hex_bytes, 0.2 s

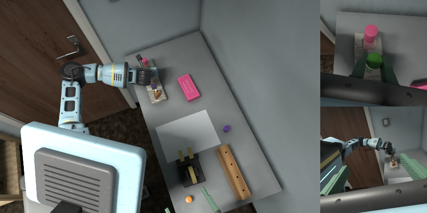R -5 729 -13, -48 7 88, 88 2 48, 110. L -187 1067 651, -5 76 65, 100 -1 8, 28. Base. Camera 1171, -10 92 37, 99 11 0

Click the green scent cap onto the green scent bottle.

8008008008008008000007D780082F800800800E29800800800
